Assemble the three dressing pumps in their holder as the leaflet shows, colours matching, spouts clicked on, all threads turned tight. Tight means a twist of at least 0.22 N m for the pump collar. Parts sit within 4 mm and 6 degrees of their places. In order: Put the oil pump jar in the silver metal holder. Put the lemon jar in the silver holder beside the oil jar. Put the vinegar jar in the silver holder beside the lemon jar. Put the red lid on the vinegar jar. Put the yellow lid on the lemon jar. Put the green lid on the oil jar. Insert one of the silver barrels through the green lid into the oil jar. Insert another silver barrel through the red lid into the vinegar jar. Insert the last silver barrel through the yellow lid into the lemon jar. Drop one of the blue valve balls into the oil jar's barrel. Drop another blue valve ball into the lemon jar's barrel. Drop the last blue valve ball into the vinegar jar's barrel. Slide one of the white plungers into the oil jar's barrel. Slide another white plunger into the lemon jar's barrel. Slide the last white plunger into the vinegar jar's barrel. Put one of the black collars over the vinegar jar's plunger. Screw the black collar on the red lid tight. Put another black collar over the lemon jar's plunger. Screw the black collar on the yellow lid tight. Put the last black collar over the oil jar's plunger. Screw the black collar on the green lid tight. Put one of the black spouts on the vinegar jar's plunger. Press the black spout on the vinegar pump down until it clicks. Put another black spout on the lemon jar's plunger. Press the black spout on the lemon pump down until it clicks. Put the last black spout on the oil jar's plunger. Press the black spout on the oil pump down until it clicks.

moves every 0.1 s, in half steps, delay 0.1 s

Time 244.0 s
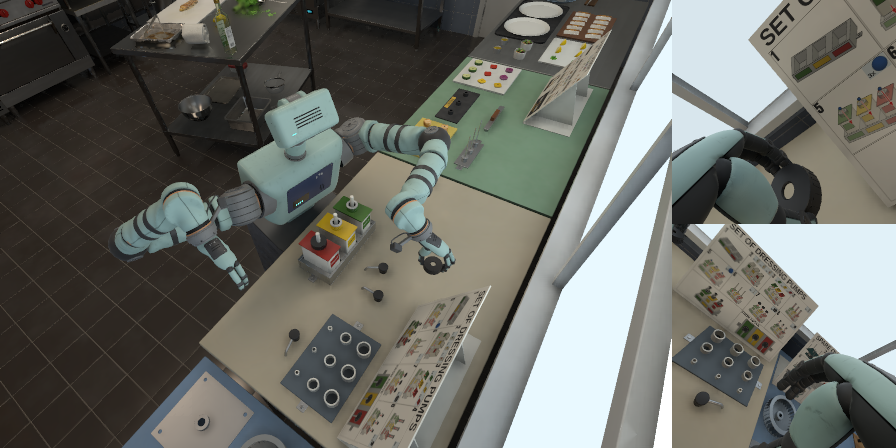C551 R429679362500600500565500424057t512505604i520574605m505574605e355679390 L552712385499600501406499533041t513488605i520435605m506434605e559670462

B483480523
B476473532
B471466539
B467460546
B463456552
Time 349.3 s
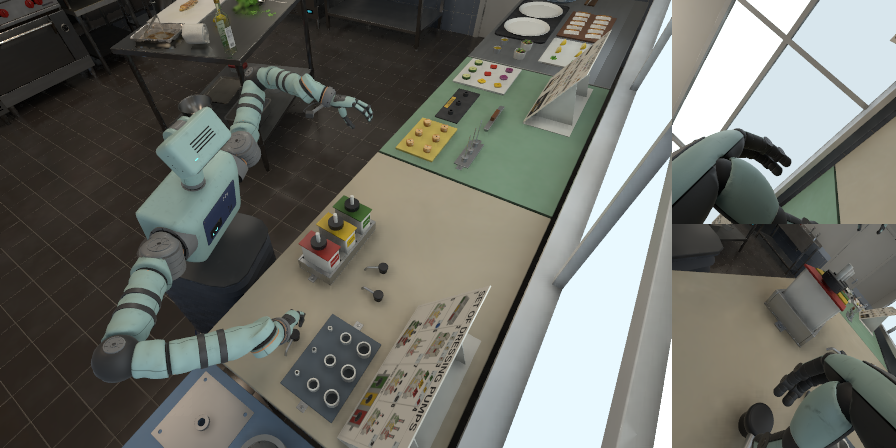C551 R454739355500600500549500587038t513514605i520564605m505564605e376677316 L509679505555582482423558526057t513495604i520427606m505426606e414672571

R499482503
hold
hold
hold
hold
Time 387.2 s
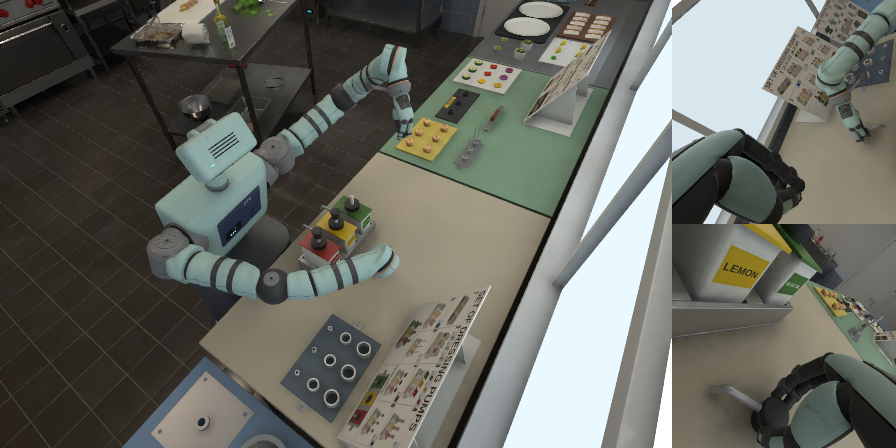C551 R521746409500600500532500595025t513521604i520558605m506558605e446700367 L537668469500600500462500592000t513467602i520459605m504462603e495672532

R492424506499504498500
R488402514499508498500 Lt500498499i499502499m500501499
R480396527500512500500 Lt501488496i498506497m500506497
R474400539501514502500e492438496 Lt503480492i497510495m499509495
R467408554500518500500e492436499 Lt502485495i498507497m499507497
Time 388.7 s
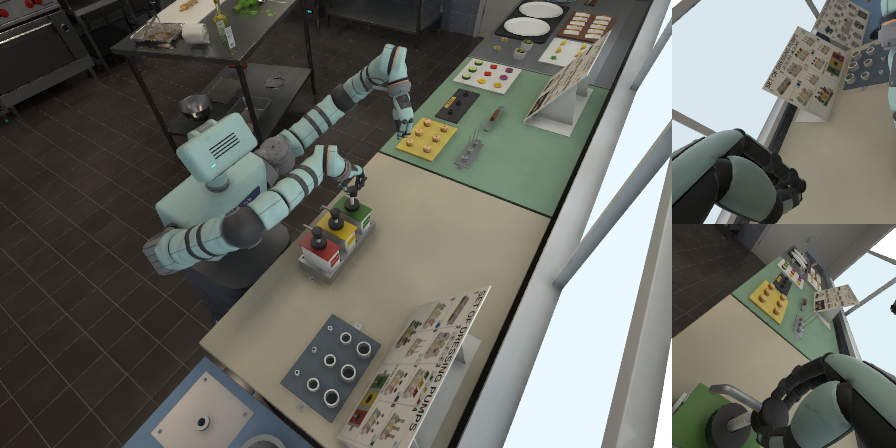C551 R500701451501600498578500563025t513520604i520558605m506558605e437654378 L537668469500600500462500592000t513465602i521462604m505463603e495673532

R495494504500500500500 Lt500506501i499497501m500497501
hold
hold
R493506498500502500500 Lt500497500i500501500m500501500
R492514496500504500500 Lt501488496i498505498m499505497
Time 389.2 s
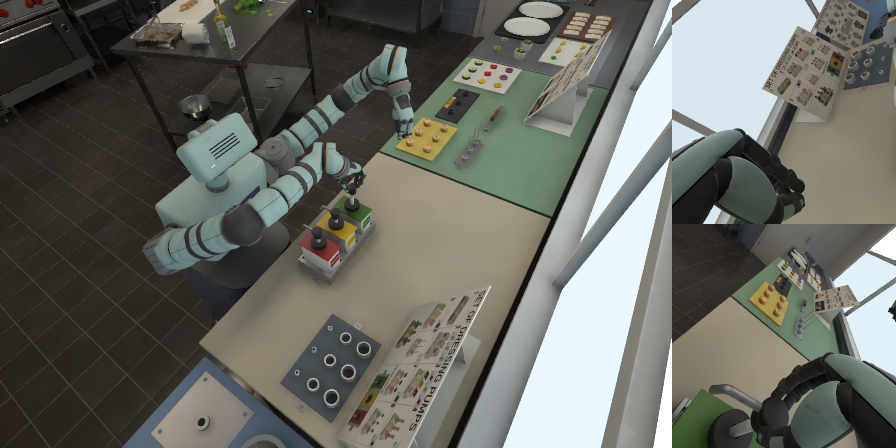C551 R499701452500600498578501562025t513520604i520558605m506558605e437653378 L537668469500600500462500592000t513470603i520461605m505460604e495673532

R493518498 Lt502480492i497509495m499509494
R494518499501502502500 Lt502485494i497507496m500507496
R496518498 Lt501496499i499502499m500502500
R496516498 Lt500506502i500499501m501498502
Lt500506501i501499500m502497501
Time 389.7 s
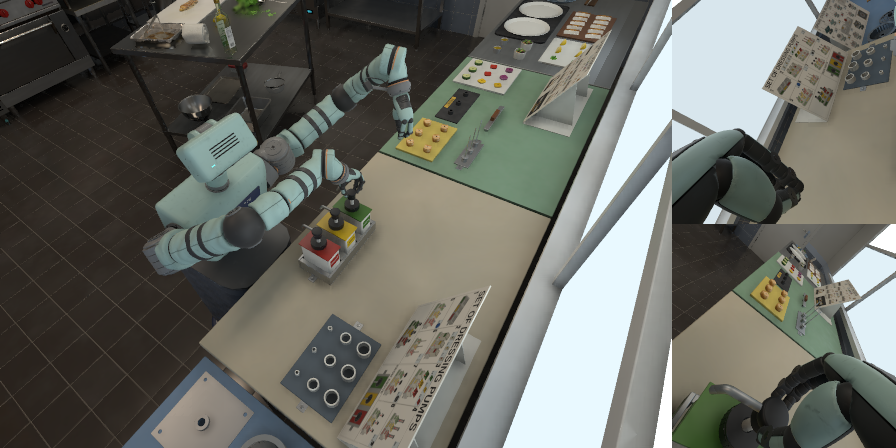C551 R499706451500600499580501561025t513520604i520558605m506558605e437654378 L537668469500600500462500592000t512465602i519460605m504462604e495673532

R497500500
hold
Lt501493498i499504499m499504498
Rt502516496i499492498m499493497 Lt502484494i498508497m499508496
Rt501505499i500497499m500497499 Lt503481493i497510496m499509495
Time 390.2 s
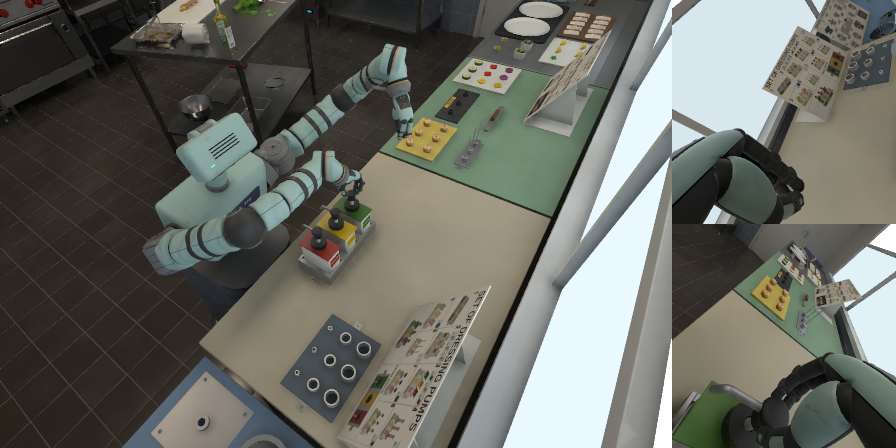C551 R499707451499600499580501561025t513520604i520558605m505558605e438655377 L537668469500600500462500592000t513466602i520461604m504462603e495673532

R497500500t500499500i500501500m500501500 Lt501490497i498505498m500504498
R497498500t500499500i500501500 Lt500501500i499500499m500499500
R497496500t500499500i500502500m500502500 Lt499507502i499498501m500497502
R497494500t500498500i500502500m500503500
R494492499t500495500i500506500m500506500 Lt499503501
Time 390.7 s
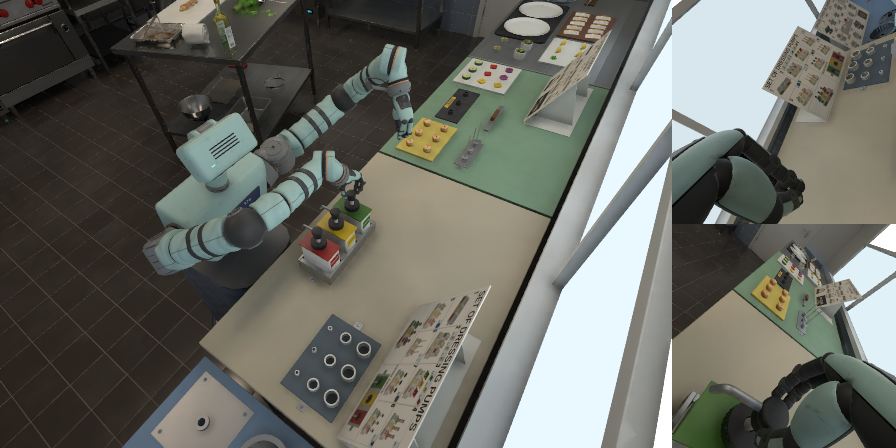C551 R499707451499600499580501561030t513518604i520560605m505560605e438655378 L537668469500600500462500592000t512469603i520460605m504461604e495673532

R494486499i500504500
R497482500t500497500m500503500 Lt501492497i499503499m500503498
R497480500t500499500 Lt502483493i498507496m500507495
R497482500 Lt503481492i497509495m499508494
R497488500 Lt501491497i498504498m500504498
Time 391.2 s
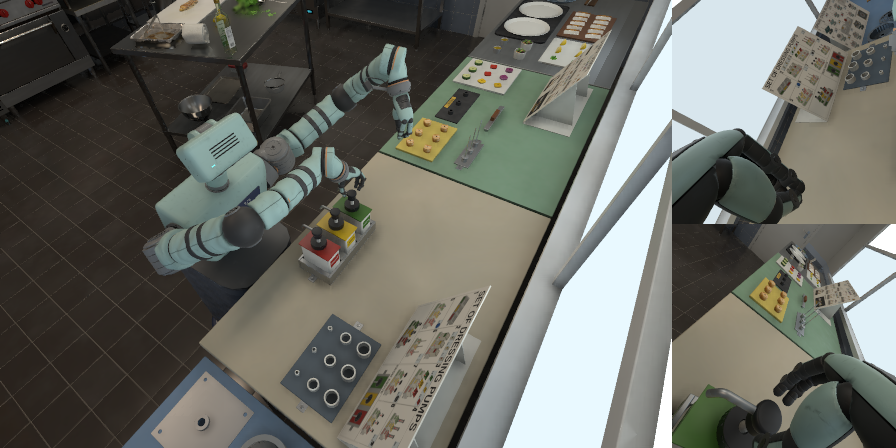C551 R499703451500600499580501561039t513513604i520564605m505565605e437654378 L537668469500600500462500592000t513464601i520462604m504463603e495673532

Lt500501500i499500500m501500500
Lt499507502i500498501m500497502
hold
Rt500503500i500497500m500497500
Rt500505500i500495500m500495500 Lt500498499i499502499m500501499
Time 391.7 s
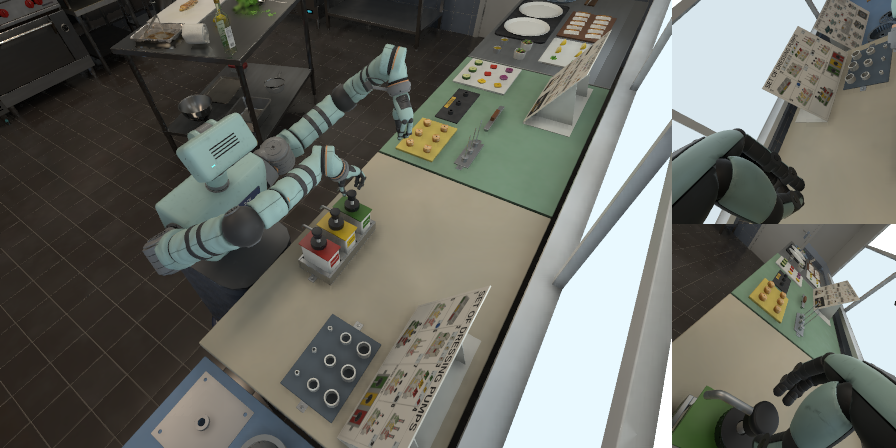C551 R499703451500600499580501561038t513514605i520564605m505564605e437654378 L537668469500600500462500592000t512470603i520459605m505460605e495673532

Rt500505500i500495500m500495500 Lt501488495i498507497m500506496
Rt500505500i500495500m500495500 Lt502480491i497510495m499509494
Rt500504500i500495500m500495500 Lt502486494i498507497m499507496
Rt500504500i500495500m500495500 Lt500496498i498501499m499502499
Rt500505500i500495500m500495500 Lt499505501i499497501m499498501
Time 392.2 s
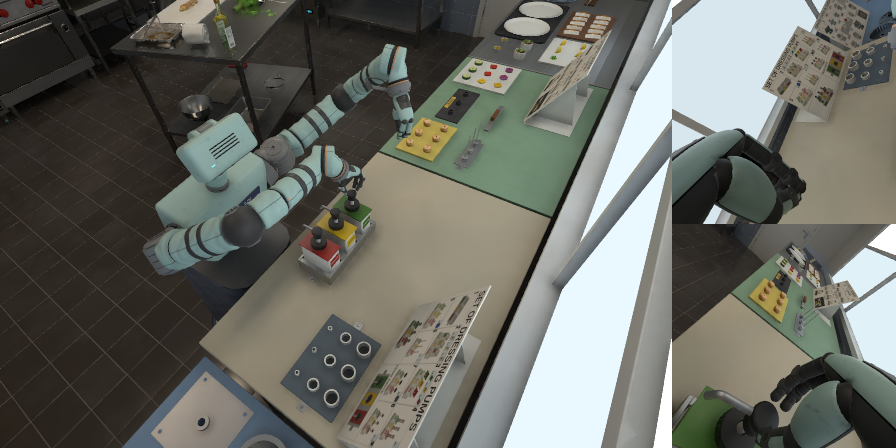C551 R499703451500600499580501561023t513521605i520556605m505556605e437654378 L537668469500600500462500592000t513465601i521462604m506462603e495673532

Rt500505500i500495500m500495500 Lt499505502m499497502
Rt500505500i500495500m500495500
Rt500505500i500495500m500495500 Lt500502501m500499501
R496496498t500505500i499494500m500495500 Lt501492498i499504499m500504498
Rt500505500i499494500m500495500 Lt502483493i497508496m500508495
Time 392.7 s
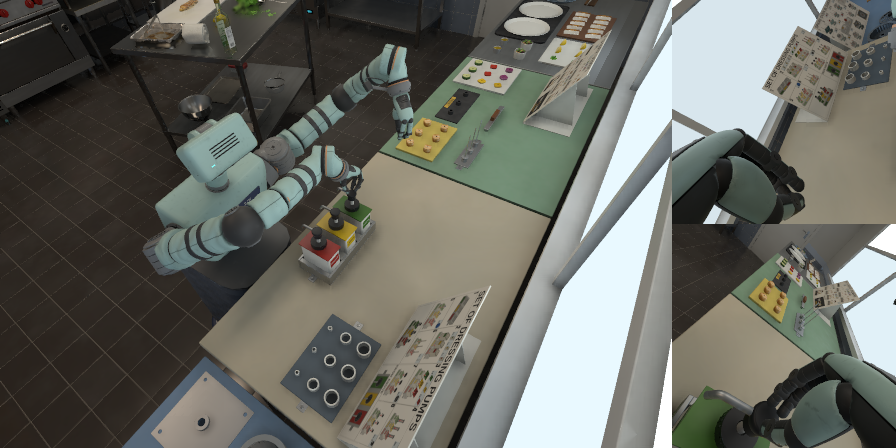C551 R499703451500600499580501561007t513528605i520548606m505548605e437654378 L537668469500600500462500592000t513469603i520460605m505460605e495673532

Rt499505500i500494500m500495500 Lt503481492i497510495m499509494
Rt499505500m500495500 Lt501491496i498505497m499504497
R497498500t500505500 Lt501500500i500501500m499500500
R497500500t500504499i499497499m500498499 Lt500506502i500498501m499497502
R498504501502500499500t501511496i498494498m499494497 Lt500505501
